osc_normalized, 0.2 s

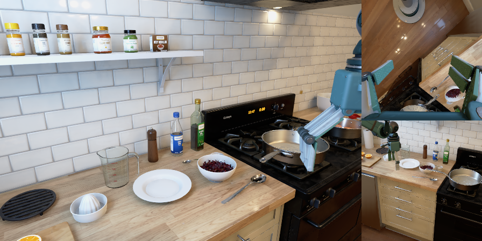R 586 233 310, 0 0 -100, 0 100 0, 164. Camera 62 500 573, 93 20 -31, 20 -98 -1

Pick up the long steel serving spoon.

[0.000, 0.000, 0.000, 0.000, 0.000, 0.000, -0.51]
